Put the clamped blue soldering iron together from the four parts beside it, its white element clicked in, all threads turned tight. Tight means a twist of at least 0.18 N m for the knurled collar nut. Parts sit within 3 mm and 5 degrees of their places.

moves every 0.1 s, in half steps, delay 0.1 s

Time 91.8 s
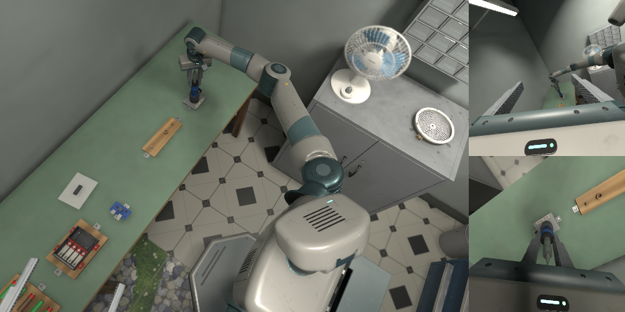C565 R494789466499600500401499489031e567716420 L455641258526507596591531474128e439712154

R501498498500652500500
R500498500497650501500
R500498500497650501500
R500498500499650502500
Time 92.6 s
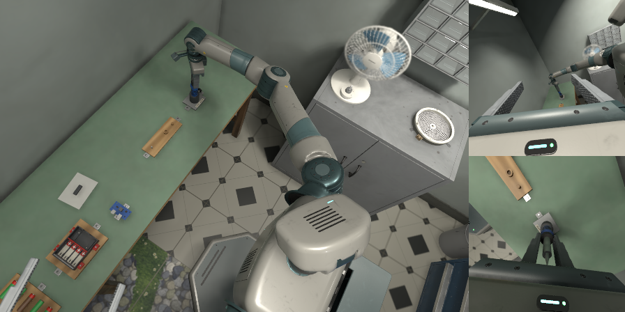C565 R495789466500600500495500600031e566719419 L455641258526507596591531474128e439712154

R497498501499650502500
R499498502499650502500e488518493
R499498502499652502500
R499498502499652502500
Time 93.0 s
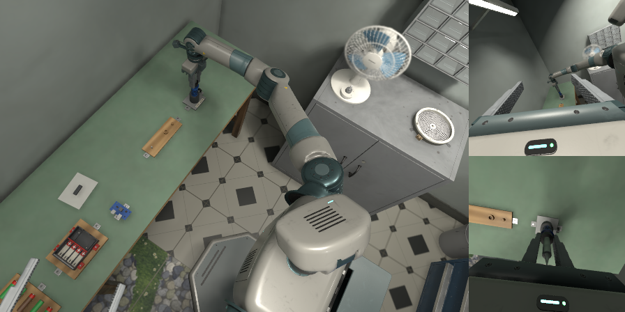C565 R495789466500600500569500573031e566721418 L455641257526507596591532474128e439712154

R499498502499652502500
R499498502501650503500
R499498502501650503500
R499498502501650503500
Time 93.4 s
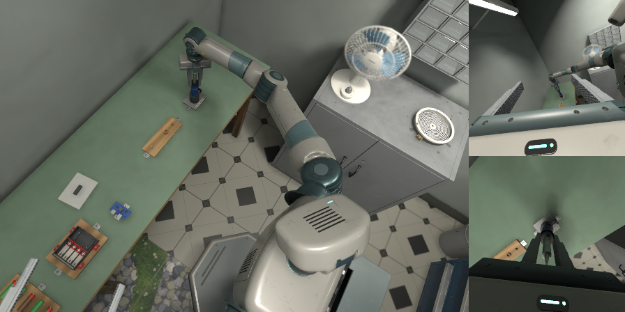C565 R495790466500600500600500500031e565723418 L455641257526507596591531474128e439712154

R499498502501648503500
R501498503501624503500
R501498503501596503500
R501498503501570503500
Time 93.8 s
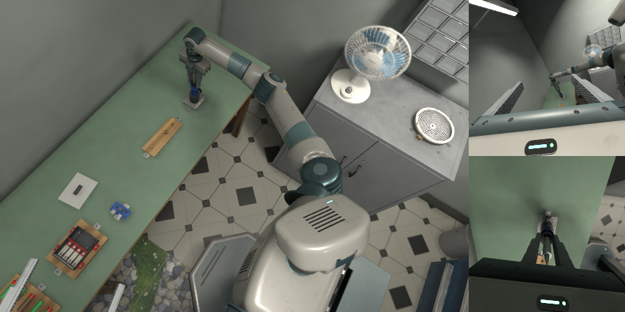C565 R494790466500600500573500432031e564725417 L455641258526507596591531474128e439712154

R501498503502558501500
R501498503502552501500
R501498503502554501500
R502498501502576501500
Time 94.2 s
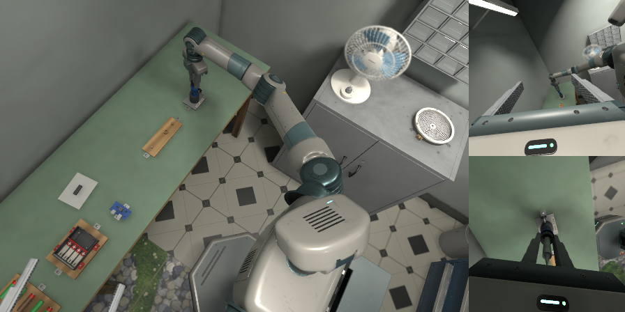C565 R494790466500600500547500412031e564726416 L455641257526507596591531474128e439712154

R502498501502606501500
R502498501502630501500e487520490
R502498501500638500500
R502498501500608500500
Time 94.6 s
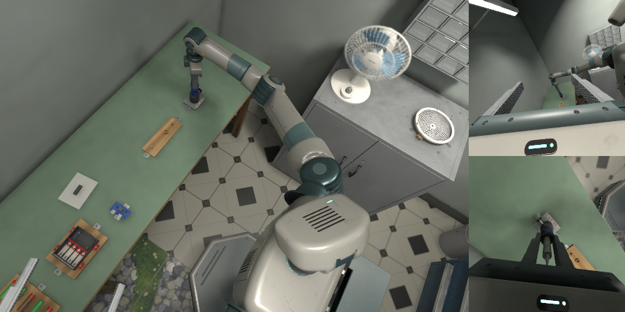C565 R494790466500600500494500400031e563728415 L455641258526507596591531474128e439712154

R502498501500566500500
hold
hold
hold
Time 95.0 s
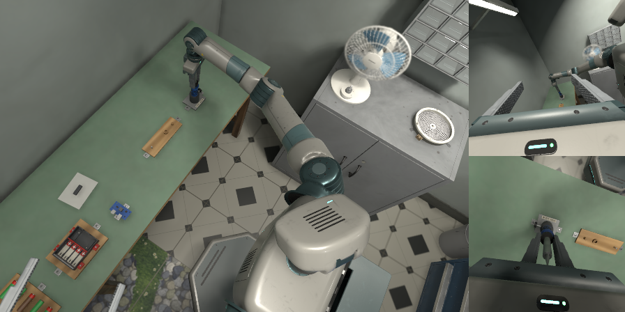C565 R494790466500600500458500409031e562729415 L455641258526507596591531474128e439712154

hold
R502498501502500501510
hold
hold
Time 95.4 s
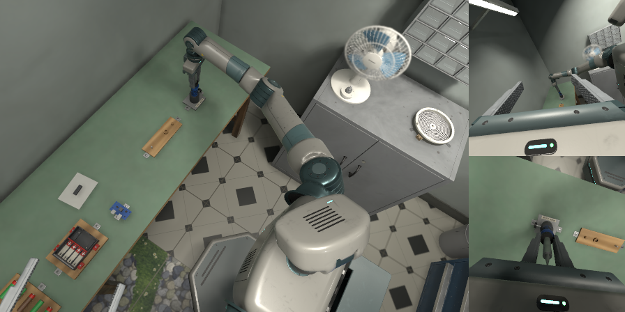C565 R494790466500600500457500410041e563729415 L455641258526507596591531474128e439712154

hold
R503498499500496500500
R503498499500464500500
R503498499500424500500
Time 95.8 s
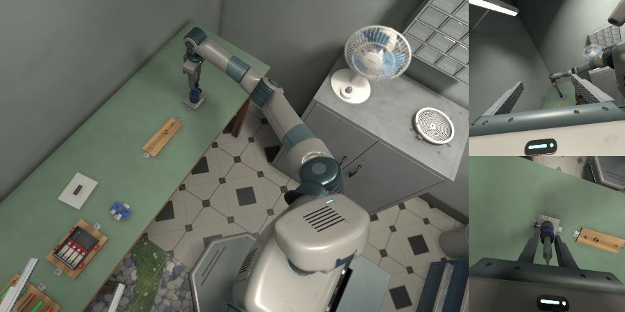C565 R494790466500600500460500408041e563729415 L455641258526507596591531474128e439712154

R503498499500392500500
R503498499500374500500
R502498496500370500500
R501496498502366501500
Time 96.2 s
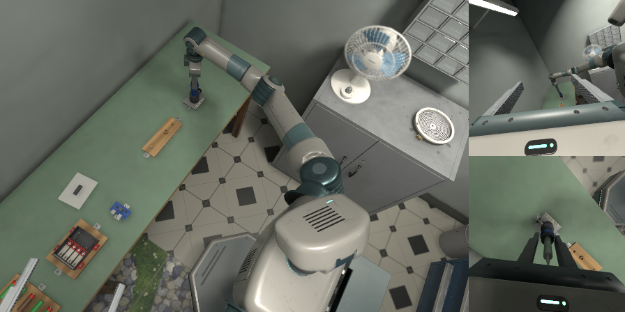C565 R494790466500600500521500402041e564727416 L455641258526507596591531474128e439712154

R501496498502366501500
R503498499502366501500
R503498499500366500500
R503498499500366500500
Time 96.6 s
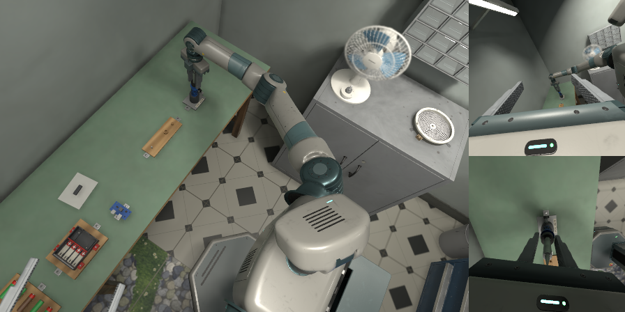C565 R494790466500600500580500440041e565724417 L455641258526507596591531474128e439712154

R501498498500366500500
R503498497502366501500
R503498499502368501500
R503496499502372501500
